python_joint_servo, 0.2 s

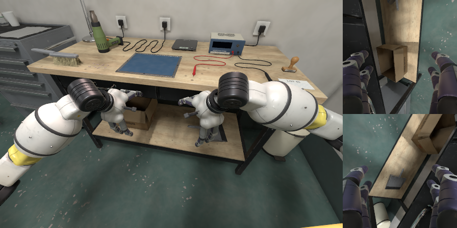R joints 70 40 -64 128 56 -95 58, 667 -168 717, 48 15 -87, 82 29 50, 202, tips 29 -117 235, 29 117 235, -29 112 236, -29 -117 235. L joints 52 32 -44 119 -140 94 -142, 773 176 704, 58 -21 -79, -74 27 -62, 202, tips 29 117 235, 29 -117 235, -29 -111 237, -29 117 235. Torso joints 380. Camera 168 -7 1248, 73 -6 -69, -8 -100 0
right.servo_j([1.229, 0.700, -1.122, 2.234, 0.986, -1.652, 1.018])
right.gripper.move(0.202)
right.move_thumb(0.029, -0.117, 0.235)
right.move_index(0.029, 0.117, 0.235)
right.move_middle(-0.029, 0.112, 0.236)
right.move_ring(-0.029, -0.117, 0.235)
left.servo_j([0.901, 0.557, -0.769, 2.082, -2.442, 1.641, -2.486])
left.gripper.move(0.202)
left.move_thumb(0.029, 0.117, 0.235)
left.move_index(0.029, -0.117, 0.235)
left.move_middle(-0.029, -0.111, 0.237)
left.move_ring(-0.029, 0.117, 0.235)
torso.move(0.380)

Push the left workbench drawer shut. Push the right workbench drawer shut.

right.servo_j([1.227, 0.691, -1.118, 2.254, 0.996, -1.680, 1.060])
right.move_index(0.029, 0.116, 0.235)
right.move_middle(-0.029, 0.125, 0.231)
right.move_ring(-0.029, -0.116, 0.235)
left.servo_j([0.901, 0.570, -0.763, 2.101, -2.408, 1.665, -2.477])
left.move_index(0.029, -0.117, 0.234)
left.move_middle(-0.029, -0.126, 0.231)
